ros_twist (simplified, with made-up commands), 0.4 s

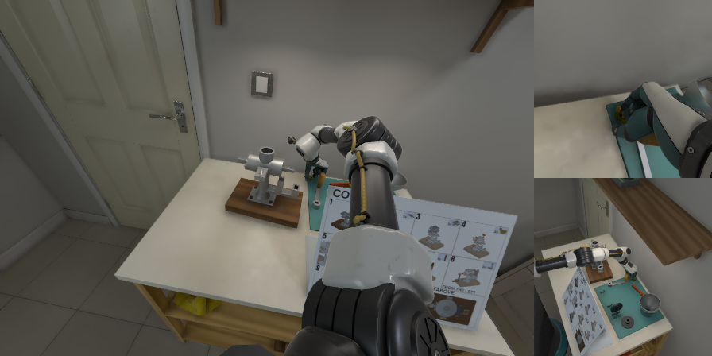R 337 -775 25, 0 -1 -100, -25 -97 1, 19, tips 15 21 125, 15 67 126, 6 43 74, -10 40 66, -21 39 60. Base. Head -52 34. Camera 100 -76 549, 45 -64 -62, -78 -62 8

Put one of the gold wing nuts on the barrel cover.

twist: {linear: {x: 0.000, y: 0.000, z: 0.000}, angular: {x: 0.00, y: 0.00, z: 0.00}}
gripper: {position: 0.006}
thumb: {thumb_x: 0.000, thumb_y: 0.017, thumb_z: 0.000}
index: {index_x: 0.003, index_y: -0.020, index_z: 0.000}
middle: {middle_x: 0.000, middle_y: 0.000, middle_z: 0.000}
ring: {ring_x: 0.000, ring_y: 0.000, ring_z: 0.000}
little: {little_x: 0.000, little_y: 0.000, little_z: 0.000}
cmd_vel: {linear: {x: 0.000, y: 0.000}, angular: {z: 0.000}}
head: {pan: 0.00, tilt: 0.00}
